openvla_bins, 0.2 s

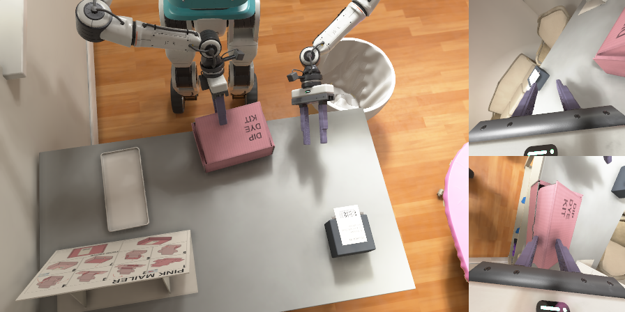R -44 -129 1313, 10 69 72, 27 67 -69, 46. L 253 -49 1289, 6 100 1, -72 4 69, 50. Base. Camera 2083, 2 -33 -94

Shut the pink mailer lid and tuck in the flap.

127 126 138 171 117 133 91 141 162 117 139 168 127 100 128 128 128
